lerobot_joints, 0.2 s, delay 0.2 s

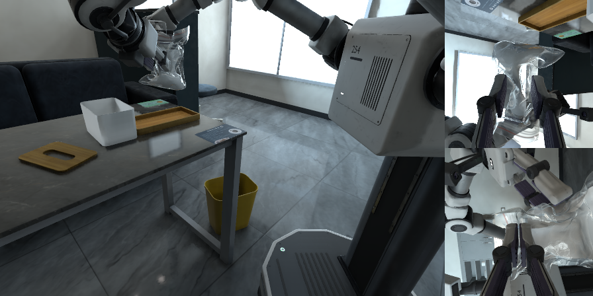R joints 122 3 65 71 -107 -36, 606 -73 1066, -38 92 -8, 3 -7 -100, 2. L joints 132 -11 74 69 -79 58, 616 -27 1020, -15 -85 -50, 98 -18 0, 29. Torso joints 540. Camera 479 547 1096, -3 -89 -45, -100 2 4
{"right_j1.pos": 122.5, "right_j2.pos": 2.7, "right_j3.pos": 64.6, "right_j4.pos": 71.2, "right_j5.pos": -107.2, "right_j6.pos": -36.1, "right_grip.pos": 2, "left_j1.pos": 131.9, "left_j2.pos": -10.6, "left_j3.pos": 74.3, "left_j4.pos": 69.2, "left_j5.pos": -79.3, "left_j6.pos": 58.4, "left_grip.pos": 30, "t1.pos": 540.1}

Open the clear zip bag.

{"right_j1.pos": 122.5, "right_j2.pos": 2.7, "right_j3.pos": 64.6, "right_j4.pos": 71.2, "right_j5.pos": -107.2, "right_j6.pos": -36.1, "right_grip.pos": 0, "left_j1.pos": 131.5, "left_j2.pos": -11.4, "left_j3.pos": 74.4, "left_j4.pos": 70.3, "left_j5.pos": -78.8, "left_j6.pos": 57.6, "left_grip.pos": 21, "t1.pos": 540.1}
